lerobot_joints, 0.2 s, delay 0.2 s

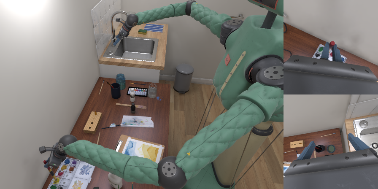R joints 79 79 -83 106 -117 55 41, 809 -580 437, 61 -5 -79, -9 -100 0, 109. L joints 63 33 -75 61 -139 47 46, 1094 331 191, 66 7 -75, 9 -100 -1, 12. Torso joints 862. Base. Camera 635 842 1130, -2 -75 -66, -100 1 2
{"right_j1.pos": 79.1, "right_j2.pos": 78.6, "right_j3.pos": -83.4, "right_j4.pos": 106.4, "right_j5.pos": -117.3, "right_j6.pos": 55.3, "right_j7.pos": 40.8, "right_grip.pos": 99, "left_j1.pos": 63.3, "left_j2.pos": 33.2, "left_j3.pos": -74.6, "left_j4.pos": 61.3, "left_j5.pos": -139.3, "left_j6.pos": 46.7, "left_j7.pos": 46.5, "left_grip.pos": 11, "t1.pos": 861.9, "forward.pos": 0.0, "left.pos": 0.0, "turn_left.pos": 0.0}

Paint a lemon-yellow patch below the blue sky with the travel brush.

{"right_j1.pos": 79.2, "right_j2.pos": 78.6, "right_j3.pos": -83.4, "right_j4.pos": 106.5, "right_j5.pos": -117.4, "right_j6.pos": 55.5, "right_j7.pos": 40.9, "right_grip.pos": 99, "left_j1.pos": 63.2, "left_j2.pos": 33.5, "left_j3.pos": -74.3, "left_j4.pos": 61.2, "left_j5.pos": -138.7, "left_j6.pos": 46.3, "left_j7.pos": 45.8, "left_grip.pos": 0, "t1.pos": 861.8, "forward.pos": -0.1, "left.pos": 0.0, "turn_left.pos": 0.0}
